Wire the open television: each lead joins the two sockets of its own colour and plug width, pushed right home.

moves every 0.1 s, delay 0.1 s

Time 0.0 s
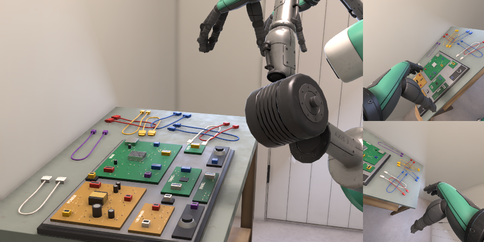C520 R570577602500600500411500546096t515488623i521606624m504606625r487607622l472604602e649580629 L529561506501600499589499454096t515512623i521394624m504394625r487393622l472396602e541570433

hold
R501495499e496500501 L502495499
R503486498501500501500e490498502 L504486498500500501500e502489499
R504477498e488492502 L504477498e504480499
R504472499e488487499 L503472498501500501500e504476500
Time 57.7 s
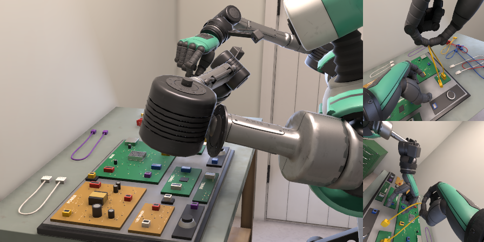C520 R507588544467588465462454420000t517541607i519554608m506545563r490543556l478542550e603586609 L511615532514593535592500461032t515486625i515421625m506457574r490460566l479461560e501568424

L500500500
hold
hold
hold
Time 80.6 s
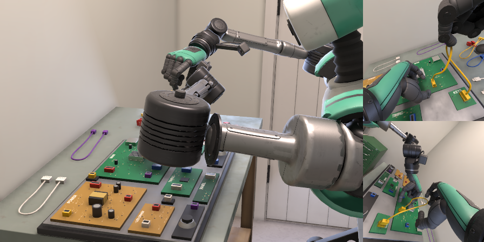C520 R501596554466587465462454420025t517519607i516575607m506543574r490540566l478540559e602588610 L494624534508592538598500481020t515478624i516429625m506457573r490460564l479461558e499574426

R505487506 Lr500500502
R504491504
R502495502
hold
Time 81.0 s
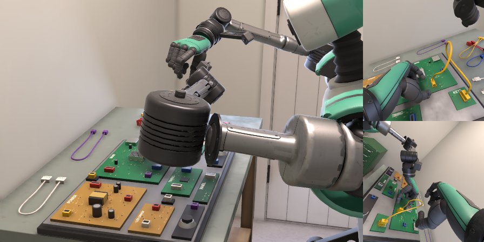C520 R503591556466587465463454420025t517519607i516575607m506543574r490540566l478540559e603587609 L494625534508592538598500481020t515478624i516429625m507457574r490460566l479461559e499574426

hold
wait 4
R500501500
hold
R500500500
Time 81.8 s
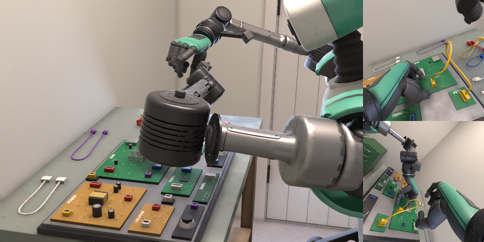C520 R503591556467588465463454420025t517519607i516575607m506543574r490540566l478540559e603587609 L494625534508592538598500481020t515478624i516429625m507457574r490460566l479461559e499574426

hold
R500501500500498500500t500505500i500495501 L500497500t500506500i500494500
R500504502501495499500t501511500i501489501 L500494500t500508500i500492500
R499509504503491498500t501511500i501488501 L500488499e502491498
R498515507505486498500i501495500 L500481499
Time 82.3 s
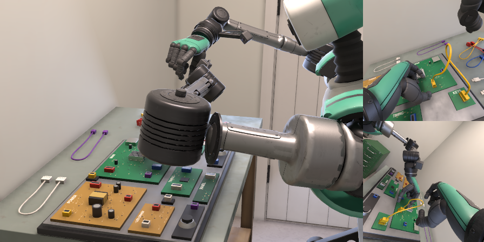C520 R503593557470589464468456416012t517527607i517566608m506543574r490540566l478540559e600588610 L494622533508592538598500481030t515484624i516422625m507457574r490460566l479461559e499572426

R497520510506482497500t500505500i500496500 L500476497
R497524512508477495500t499495499i500497498e466503497 L499475494
R497526512509474495500i500498500 L496478487
R497527512510473496500t501500500i500499500 L494484479500501500500
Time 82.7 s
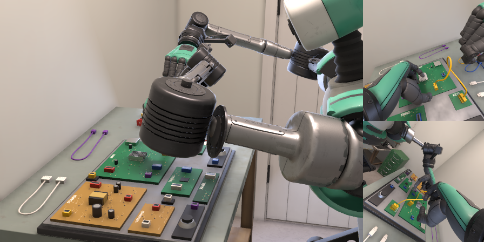C520 R503603562486593467495466406011t517527606i518562607m506543574r490540566l478540559e586589608 L493612531507592538598500481032t515486624i516421625m507457574r490460566l479461559e501569422

R497528512510473498500t501503500 L493490473e505498471
R498527512511473499500 L492495468e507499467
R498526513511473499500 L491498466499500500500
R498524516511474499500t500502499i501496498m500500499r500500499 L490501465
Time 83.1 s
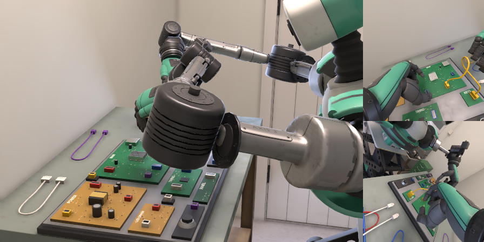C520 R502615568499598478532480408008t518530606i518562608m506543574r490540566l478540559e571591603 L489610518508592538598500480032t515486624i516421625m507457574r490460566l479461559e503569409

R497521518511474501500t500501500i500500499m500501500r499500500e475496487 L490500466
R498518519510475502500t500502500i500498499r499500500e482481490 L491500467499501500500
R499514520509476503500t500501501i500502501m500500501r500500501e487470492 L492499469
R499512520508479503500e491471493 L493500472
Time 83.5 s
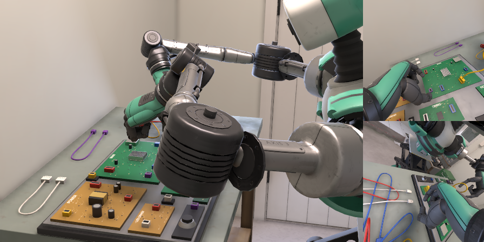C520 R501623577502600492564492424006t518532606i518561607m506544574r490540566l478540559e562585599 L485610504508593537598500479032t515486624i516421625m507457574r490460566l479461559e509572395

R499509517507483503500e492477494 L494499477
R500506512505488502500e495486496 L495499484
R500503508503492501500e497494497 L497499491
hold
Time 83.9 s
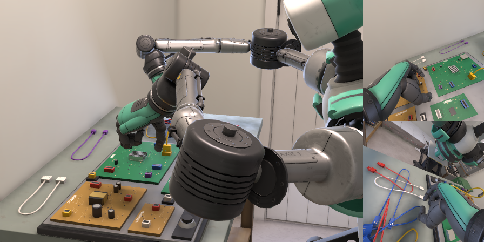C520 R501626583500600499578499437006t518532607i518562608m506543575r490540566l478540559e560578597 L483609496508593537598500479032t515486624i516421625m507457574r490460566l479461559e512573388

L500500499
hold
hold
R501503500500496500500
R501507500500492500500e497499498
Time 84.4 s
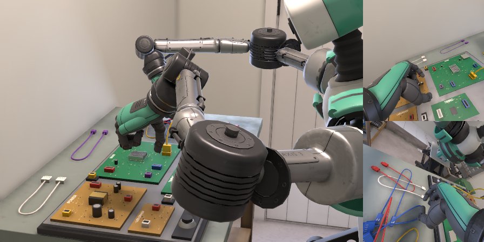C520 R500626583500600500579500438006t518532607i518562608m506543575r490540566l478540559e560578597 L483609496508593537598500479032t515486624i516421625m507457574r490460566l479461559e513573388

R500512500500489501500e495497497
R500514500500487501500
R500514499500490500500
R501513499500495500500
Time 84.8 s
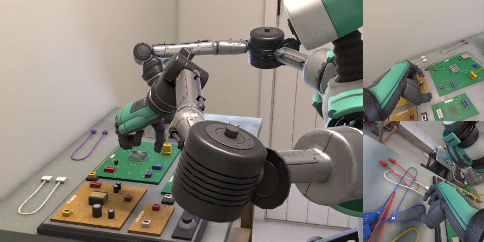C520 R501632583500600500588500452006t518532607i518562608m506543575r490540566l478540559e558578595 L483609496508593537598500479032t515486624i516421625m507457574r490460566l479461559e513573388

R500510500
R500508500
R500504500
hold
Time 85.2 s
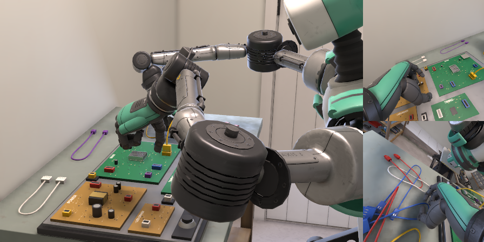C520 R500636583500600500589500454006t518532607i518562608m506543575r490540566l478540559e558580595 L483609496508593537598500479032t515486624i516421625m507457574r490460566l479461559e513573388

hold
hold
R501503499
R502506498
R502505499
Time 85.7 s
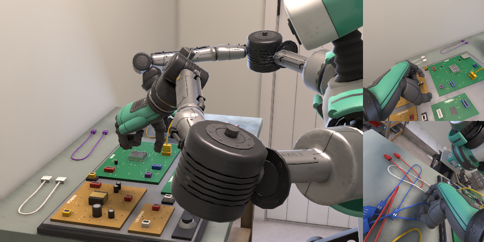C520 R501637583500600500589500454006t518532607i518562608m506543575r490540566l478540559e558580596 L483609496508593537598500479032t515486624i516421625m507457574r490460566l479461559e513573388

hold
hold
hold
hold
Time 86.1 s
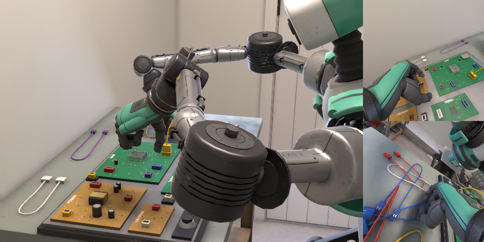C520 R501638583500600500589500454006t518532607i518562608m506543575r490540566l478540559e558581596 L483609496508593537598500479032t515486624i516421625m507457574r490460566l479461559e513573388

Rt500505500i500495500
hold
Ri500495500
Ri501495500
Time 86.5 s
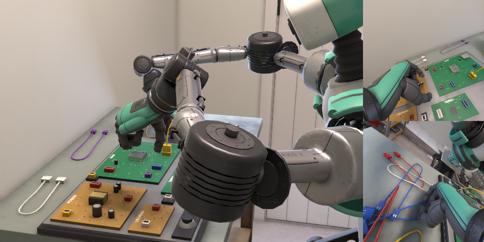C520 R501638583500600500589500454000t518536607i518558608m506543575r490540566l478540559e558581596 L483609496508593537598500479032t515486624i516421625m507457574r490460566l479461559e513573388

Ri501495500
Rt500501500i501495500
Rt500502500i500495499
Rt500504500i500495499
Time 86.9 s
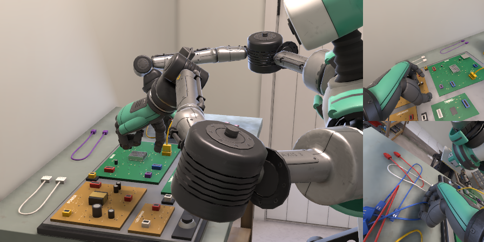C520 R501638583500600500589500454000t518538607i519553608m506543575r490540566l478540559e558581596 L483609496508593537598500479032t515486624i516421625m507457574r490460566l479461559e513573388

Rt500504500i501495499
Rt500505500
Rt500505499
Rt500506499i500497498
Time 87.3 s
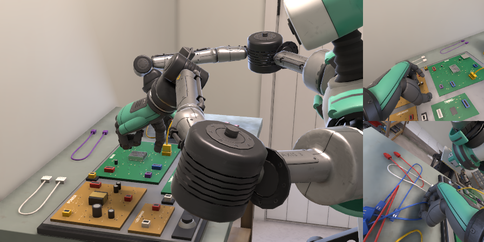C520 R501638583500600500589500454000t517540608i520550609m506543575r490540566l478540559e558581596 L483609496508593537598500479032t515486624i516421625m507457574r490460566l479461559e513573388

Rt501507499
Rt501507498
R500499500t501504497i501496497m500500499r500500499
R500498500t501506495i501493495m500500497r500500497l501500498
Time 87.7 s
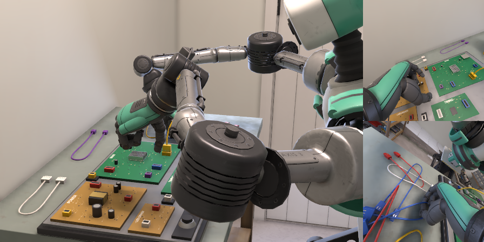C520 R501638583500600500589500454000t517542609i519552609m506543574r490540566l478540559e558581596 L483609496508593537598500479032t515486624i516421625m507457574r490460566l479461559e513573388

R500493500t502509493i502490493
R500487501500501500500m500500497r500500497l501500497
R499479504500505500500m500500497r500500497
R498471508499509500500m500500497r500500497l500500498e503484499
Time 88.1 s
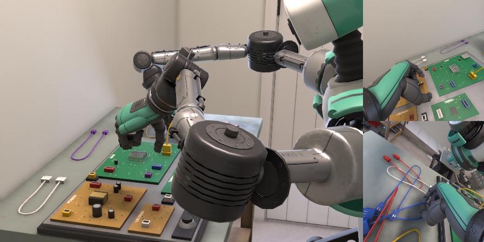C520 R501632583500600500587500451000t517542607i519551608m507544571r490540563l479540556e558579596 L483609496508593537598500479032t515486624i516421625m507457574r490460566l479461559e513573388

R498466512498513501500m500500497r500500497l500500498e504477499
R497464515497518501500m500500497r500500497l500500498e505476498
R496466519497522501500m500500497l500501498e505483499
R495470523497523501500m500500497r500501497l500501498e504487498
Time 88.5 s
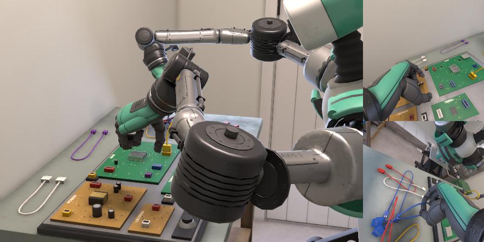C520 R499618589498600496572499431000t517542607i519551608m507544567r490540559l479540554e560570595 L483609496508593537598500479032t515486624i516421625m507457574r490460566l479461559e513574388

R495476525496524501500m500500497l500501498e502495500
R495479525496524502500m500500497l500501498e503497501
R496484522497524502500m500501498r500501499e504499503
R496481518497524502500l500501499
